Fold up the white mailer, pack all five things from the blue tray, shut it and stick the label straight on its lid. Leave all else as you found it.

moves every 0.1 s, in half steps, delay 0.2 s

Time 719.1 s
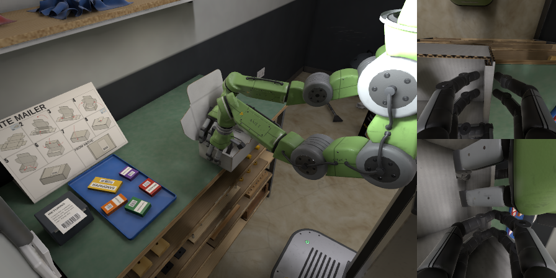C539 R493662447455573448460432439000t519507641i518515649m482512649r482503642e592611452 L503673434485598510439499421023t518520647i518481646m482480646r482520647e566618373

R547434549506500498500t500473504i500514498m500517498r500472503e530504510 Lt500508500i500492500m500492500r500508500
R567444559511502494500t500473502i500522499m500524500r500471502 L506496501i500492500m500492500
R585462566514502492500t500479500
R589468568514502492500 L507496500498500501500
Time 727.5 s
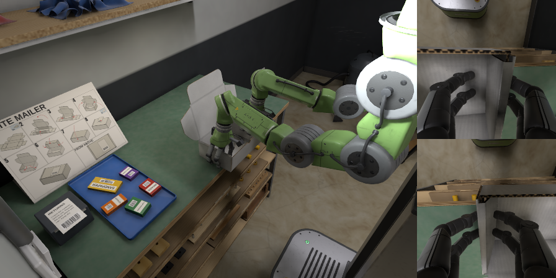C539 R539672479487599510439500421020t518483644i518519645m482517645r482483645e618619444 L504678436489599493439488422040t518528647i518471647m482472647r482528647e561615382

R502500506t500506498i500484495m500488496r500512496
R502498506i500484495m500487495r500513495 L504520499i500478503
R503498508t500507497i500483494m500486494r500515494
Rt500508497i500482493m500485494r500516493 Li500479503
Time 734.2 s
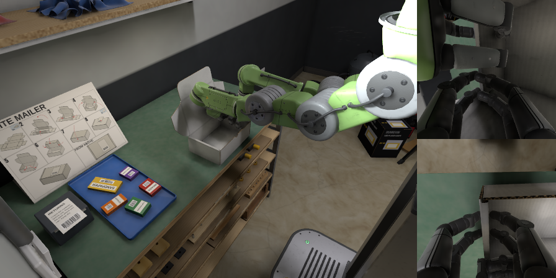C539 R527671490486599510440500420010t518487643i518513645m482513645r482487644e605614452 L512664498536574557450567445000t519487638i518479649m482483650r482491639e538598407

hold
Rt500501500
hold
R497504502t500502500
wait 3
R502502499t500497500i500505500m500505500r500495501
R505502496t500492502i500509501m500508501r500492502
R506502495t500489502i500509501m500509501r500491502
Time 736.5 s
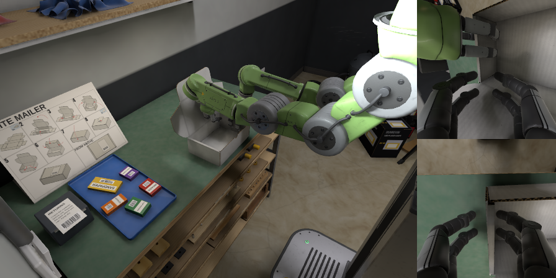C539 R528671490487599509440500420035t518474647i518525646m482525646r482475646e607615451 L504653485532578553449562440036t518525647i518473646m482474647r482523647e540599399

R500408510 L444502397482496519500t500501500i500501500m500501500r500500499
R535442539502500503500 L441508399480496520500t500512500i500489500m500489500r500511500
R575478569505500506500 L440510397479496521500t500516500i500484500m500484500r500516500
R603500583505500506500 L440508395477496523500t500515500i500484500m500484499r500516500
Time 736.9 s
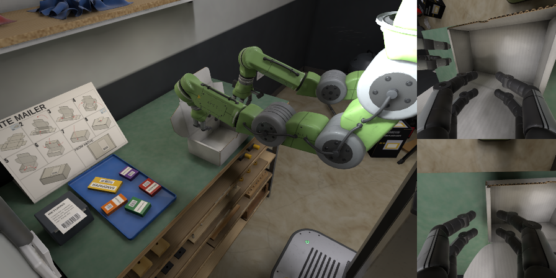C539 R528652491486598510440500420035t518474647i518525646m482525646r482475646e605608452 L493651463521586546444549433034t518525647i518475647m482475647r482525646e541601389

R607500585506500508500e536512508 L443508395477496523500e498516471
R604502584506500508500 L443506395478496524500
R602502586509500508500 L440510395480496523500
R601502584508500507500 L439508396479496521500m500499500
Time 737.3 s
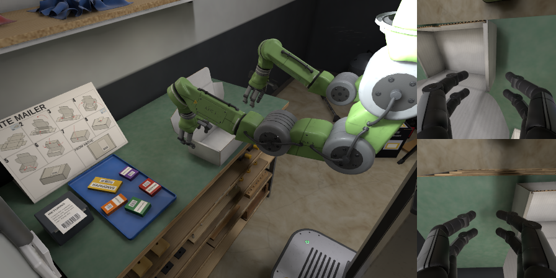C539 R547651508480597513441499420035t518474647i518525646m482525646r482475646e616611453 L480653442506594533440530426067t518542647i518459647m482459647r482541646e542603382

R601502584508500507500 L439510396479496521500
R601502584508500507500 L440510397478496524500
R602500586508500507500 L446510403480496523500
R601500584506502508500 L467504437485496514500
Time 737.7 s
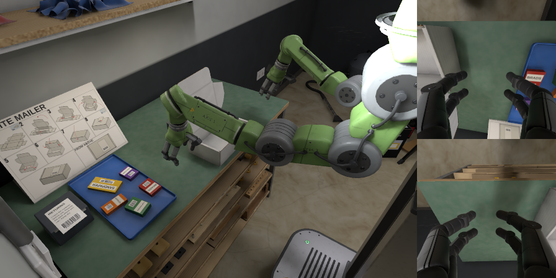C539 R568652526474595518441499419035t518474647i518525646m482525646r482475646e627615455 L467655420491598520439510421069t518543647i518457647m482457646r482543646e541607376

R601500584506502508500 L488500474
R602502586508500507500 L498498494
R596500580508500507500
R562500549505502504500
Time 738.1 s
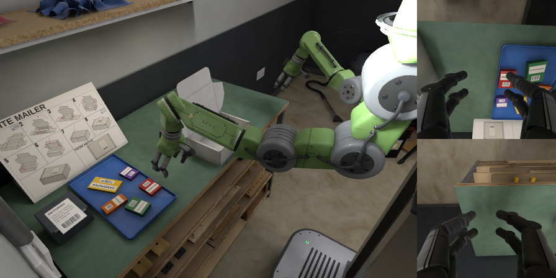C539 R589652544469593521441499419035t518474647i518525646m482525646r482475646e633616460 L461656410483598512440499420069t518543647i518457647m482457646r482543646e541609373

R523498517
R502498499
hold
hold
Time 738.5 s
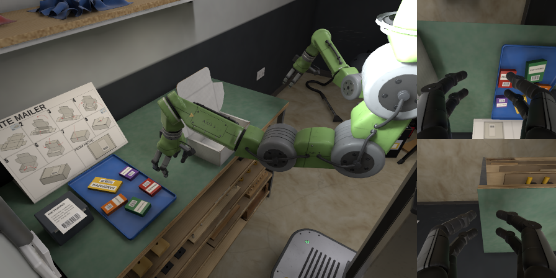C539 R599652553466591524441499420035t518474647i518525646m482525646r482475646e637615465 L461656410483598511440499420069t518543647i518457647m482457646r482543646e542609373

hold
R502498496
L504496499
hold
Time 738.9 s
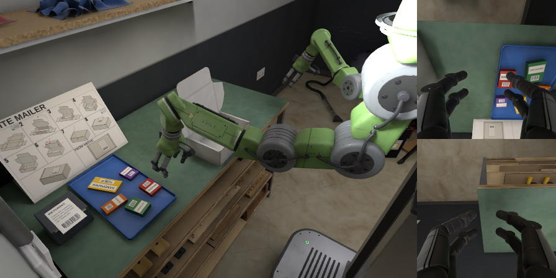C539 R599652553467591524440500420035t518474647i518525646m482525646r482475646e637615465 L461656410483598511440499420069t518543647i518457647m482457646r482543646e542609373

hold
hold
hold
B505505500
B514513500
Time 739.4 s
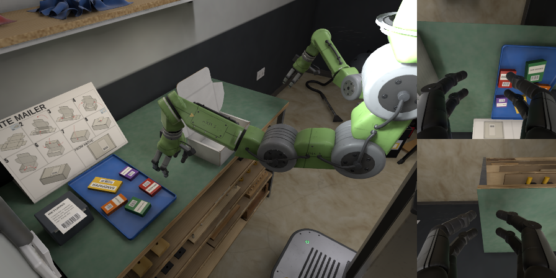C539 R599652552467591524440500420035t518474647i518525646m482525646r482475646e637616465 L461656410483598511440499420069t518543647i518457647m482457646r482543646e542609373

B524523500
B533531500
B541538500
B546542500
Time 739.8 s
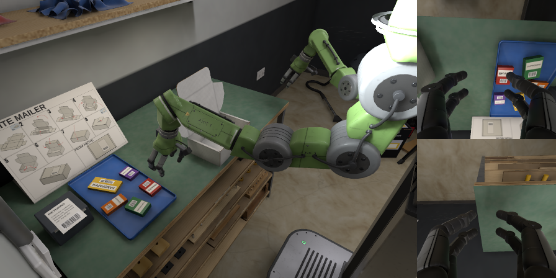C539 R594652552466591524440499420035t518474647i518525646m482525646r482475646e630616464 L456655409482598511440498420069t518543647i518457647m482457646r482543646e535609372

B547544500
B547545500
B545543500
L506496495501500502500 B541538500
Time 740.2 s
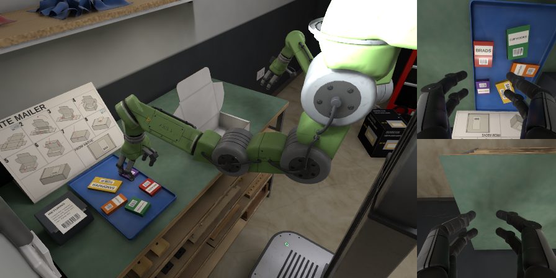C539 R567652549467591524441500420035t518474647i518525646m482525646r482475646e605616462 L429657406483598511440499420069t518543647i518457647m482457646r482543646e510609370

B534531501
L504498499 B526524501
B516515500
hold
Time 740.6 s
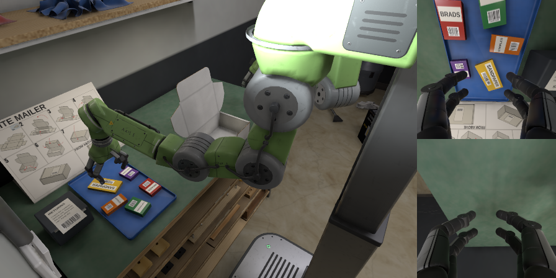C539 R544652546467591525441500420035t518474647i518525646m482525646r482475646e582616459 L406657403483598512440499420069t518543647i518457647m482457646r482543646e488609367

hold
hold
hold
hold
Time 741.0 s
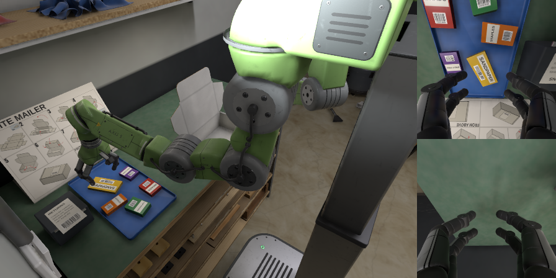C539 R539652546467591524441500420035t518474647i518525646m482525646r482475646e577616458 L401656403483598512440499420069t518543647i518457647m482457646r482543646e483609366

hold
hold
hold
hold
